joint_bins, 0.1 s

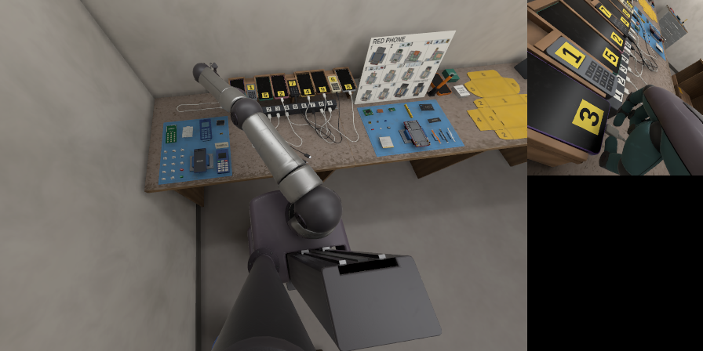R joints -25 90 16 13 131 -104 -57, 670 181 72, -6 -9 -99, -10 -99 9, 9, tips 19 29 107, 19 60 108, 7 45 63, -10 43 56, -22 42 51. Torso joints 734. Base. Camera -1 148 793, 36 -5 -93, -13 -99 0

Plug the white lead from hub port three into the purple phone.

132 114 130 157 129 142 137 23 128 130 128 128 129 128 128 128 130 128 128 130 128 128 129 128 128 128 128
